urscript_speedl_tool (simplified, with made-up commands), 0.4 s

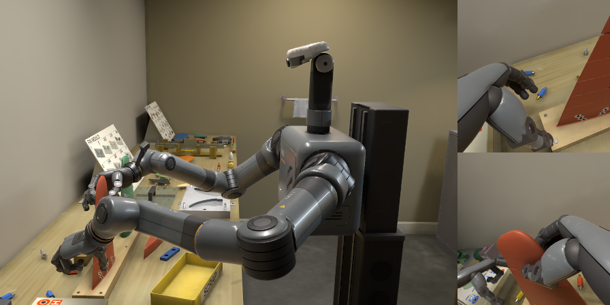R -336 383 1138, 7 41 -91, -100 -3 -9, 13, tips 20 35 123, 25 64 123, 6 64 122, -17 94 121. L -339 498 974, -1 91 42, 100 0 1, 69, tips 17 -4 124, 27 -90 125, 6 -90 124, -13 -40 67. Base. Camera 610, 0 21 98, 100 -2 0

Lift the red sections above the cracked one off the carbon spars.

right: speedl(in_tool([0.021, -0.001, -0.009, 0.02, 0.00, -0.01]), a=5)
right: rq_move(255)
right: set_thumb([0.000, 0.000, 0.000])
right: set_index([0.000, 0.000, 0.000])
right: set_middle([0.000, 0.000, 0.000])
right: set_ring([0.000, 0.000, 0.000])
left: speedl(in_tool([0.000, 0.000, 0.000, 0.00, 0.00, 0.00]), a=5)
left: rq_move(71)
left: set_thumb([0.000, 0.000, 0.000])
left: set_index([0.000, 0.000, 0.000])
left: set_middle([0.000, 0.000, 0.000])
left: set_ring([0.000, 0.000, 0.000])
set_base([0.000, 0.000, 0.000])
